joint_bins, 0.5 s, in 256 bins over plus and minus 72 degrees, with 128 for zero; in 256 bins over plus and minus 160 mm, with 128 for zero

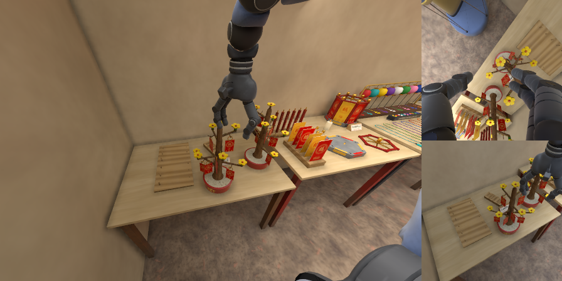R joints 151 39 -120 131 -70 41 143, 528 -188 469, 1 -1 -100, 84 55 1, 79, tips 0 -51 177, 15 51 179, -15 50 178. Torso joints 558. Base. Head -12 37. Camera 139 -24 728, 78 -16 -60, -21 -98 0

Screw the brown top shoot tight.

132 134 133 142 131 131 140 133 128 128 128 128 128 128 128 128 128 128 128 128 128 128 128
